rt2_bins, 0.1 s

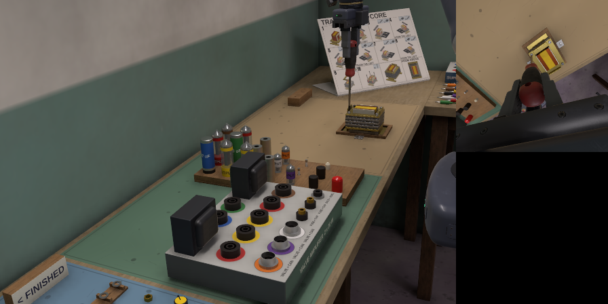R 448 -413 1041, -2 1 -100, -32 -95 -1, 31. Base. Camera 98 1006 1329, 44 -82 -37, -89 -45 -7

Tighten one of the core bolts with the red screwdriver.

0 128 129 128 127 128 173 205 128 128 128
